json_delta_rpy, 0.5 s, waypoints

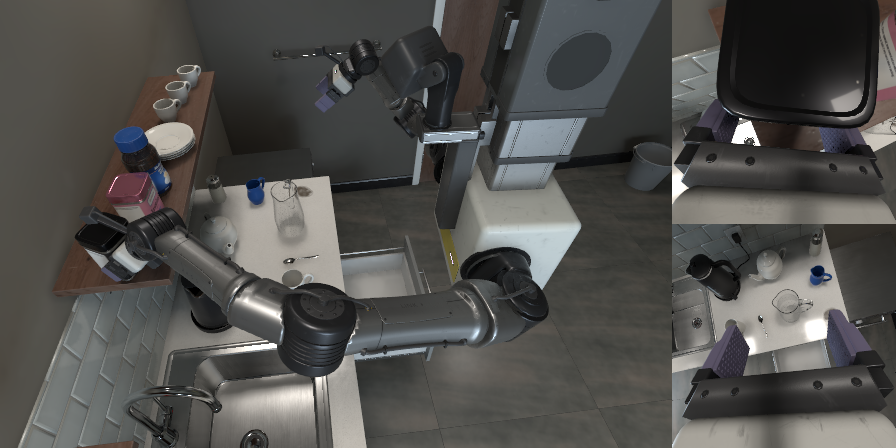R 388 -500 1485, 74 0 -67, 0 -100 0, 90. L 769 107 1507, 68 -29 -67, -40 -92 0, 90. Base. Camera 327 599 2120, 3 -67 -74, -100 1 -5

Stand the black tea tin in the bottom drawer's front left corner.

{"right": {"position": {"x": -0.1, "y": 0.0, "z": 0.0}}, "left": {"position": {"x": 3.7, "y": -1.2, "z": -0.1}, "rotation": {"roll": 0.0, "pitch": -0.2, "yaw": 0.1}, "grip": 0.53}}
